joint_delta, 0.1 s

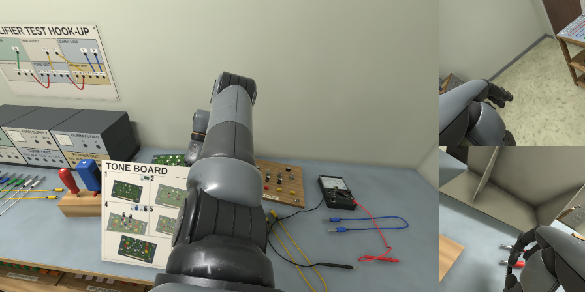R joints 21 109 -97 64 -1 79 26, 217 -658 54, -4 -1 -100, 29 96 -3, 6, tips 17 30 107, 25 60 109, 6 44 65, -13 41 58. L joints 55 74 -21 121 72 -96 51, 556 241 384, 0 0 -100, -100 0 0, 96, tips 17 13 122, 29 -106 123, 6 -107 125, -18 -107 121. Torso joints 686. Base. Head -83 35. Camera 61 -88 608, 10 -81 -58, -99 -12 0

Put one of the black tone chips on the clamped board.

R501485503483548476565494t500503499i500496498m500500501r500500500 L501500499500500500500500 B500500500 E501500
